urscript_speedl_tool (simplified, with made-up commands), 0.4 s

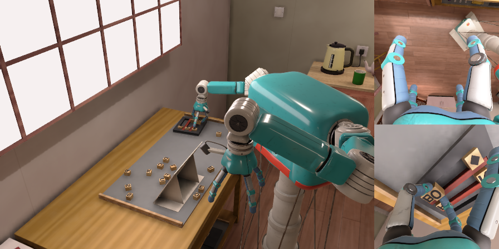R 52 994 1802, -10 99 2, -94 -10 33, 22, tips 0 -19 123, 96 0 108, 0 17 124, -98 0 106. L 116 581 682, 0 100 0, -39 0 92, 126, tips 0 73 123, 73 0 123, 0 -73 123, -73 0 123. Base. Camera 1043, -1 49 87, 100 2 0

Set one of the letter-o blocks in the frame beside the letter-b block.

right: speedl(in_tool([-0.004, 0.005, 0.015, 0.21, -0.02, 0.00]), a=5)
right: rq_move(239)
right: set_thumb([0.000, 0.000, 0.000])
right: set_index([0.000, 0.000, 0.000])
right: set_middle([0.000, 0.000, 0.000])
right: set_ring([0.000, 0.000, 0.000])
left: speedl(in_tool([0.000, 0.000, 0.000, 0.00, 0.00, 0.00]), a=5)
left: rq_move(0)
left: set_thumb([0.000, 0.000, 0.000])
left: set_index([0.000, 0.000, 0.000])
left: set_middle([0.000, 0.000, 0.000])
left: set_ring([0.000, 0.000, 0.000])
set_base([0.000, 0.000, 0.000])
